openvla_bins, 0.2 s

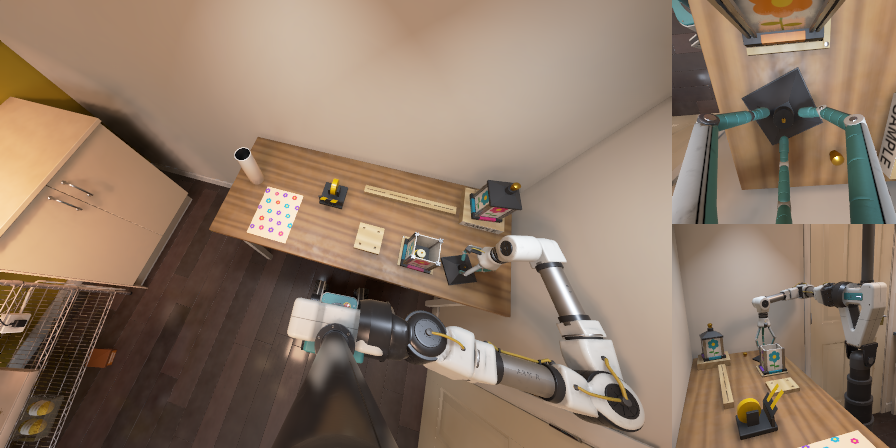R 549 179 944, 1 36 93, 78 -59 22, 50, tips 0 -32 199, 27 16 199, -27 16 200. Base. Camera 1871, -1 -36 -93

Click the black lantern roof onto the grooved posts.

128 131 136 128 128 128 73 128 128 128 128 128 128 128 128 128 128 128 128
